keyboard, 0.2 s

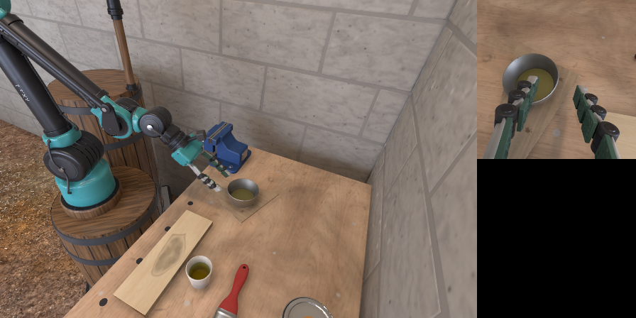R -31 536 581, 72 67 -17, -39 19 -90, 49. Camera 659, 3 62 79, 100 -5 0

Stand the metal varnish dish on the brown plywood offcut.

> a15 r27 w3 z6
